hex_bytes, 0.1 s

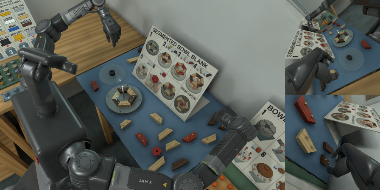R 381 884 517, 46 85 27, -58 5 81, 18, tips 15 23 125, 15 70 126, 7 43 74, -10 40 67, -21 39 59. L -175 766 957, -1 100 0, -59 -1 81, 22, tips 15 -21 124, 15 -72 125, 6 -44 74, -10 -40 66, -21 -39 60. Base. Camera 931, -1 79 61, 100 1 0

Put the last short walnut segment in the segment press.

80D8078217F98017F4D07800800800800800800800800800800800800800800800800800800800800800C6B800800800800800800800800800800800800800800800800800800
